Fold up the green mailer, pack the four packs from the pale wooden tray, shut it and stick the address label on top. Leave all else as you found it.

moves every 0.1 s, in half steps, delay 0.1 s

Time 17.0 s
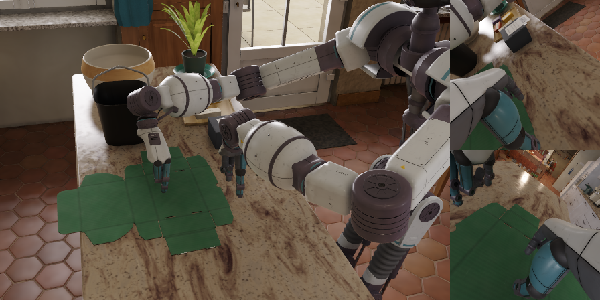C533 R457720541500600500530500405038t522518653i521598655m508554593e527681638 L514716533506598480530479407060t522497653i521387655m508446593e584649430

hold
R499520496 L502516493
R499540493500498500500 L506530488e509508493
R501554489e504514489 L507540487e509512493
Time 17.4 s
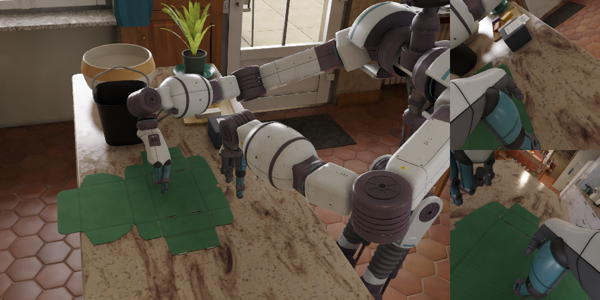C533 R457723541500600500530500405038t522518653i521598655m508554593e527681638 L514718532506598480530479407060t522497653i521387655m508446593e584650430

R499546488 L503534490
R498524494 L499530496
Ri499502500 L499528498
R498522501t500500501i499504500 L496518498
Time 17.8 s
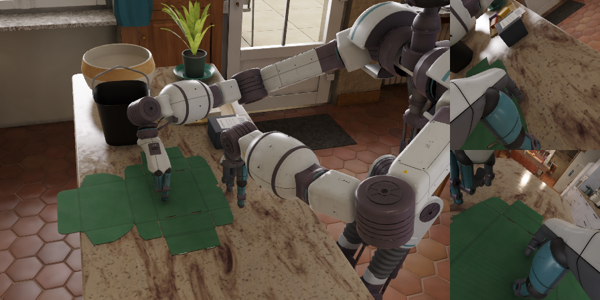C533 R457728539500600499531499405037t521518653i522596655m508554593e527683636 L515726531506598480530479407060t522497653i521387655m508446593e586652429

L493506498
hold
Ri499504500
R498524501i499505500
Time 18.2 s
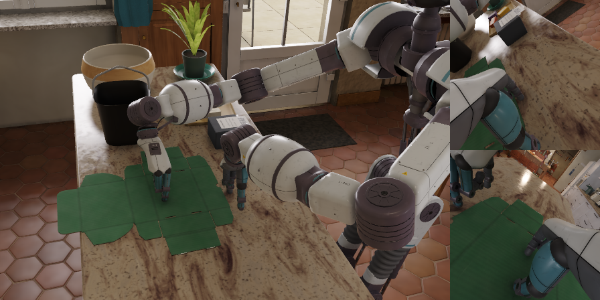C533 R457728539500600500531500405036t521519653i522596654m508554593e527683636 L515727530506598481530480407060t522497653i522387655m508446593e586654429

R497532500t501499500 L493504498i500499499
R497542500i499506501 L490506497
R498544501t501498501 L483508495i499499499
Ri499507501 L477506493
L469506489
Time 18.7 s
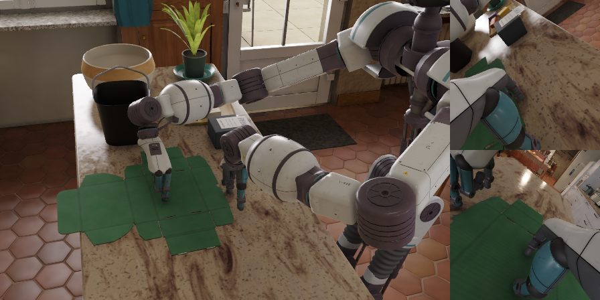C533 R457728539499600499531500405037t520518653i521596654m508554593e527683635 L515727531506598481529480406060t522497653i522388654m508446593e586654430

R497544500t502498501i499508501 L467504488497498500500
L474502490
Ri500509501 L481498492
Rt503498500 L481490492i497498501
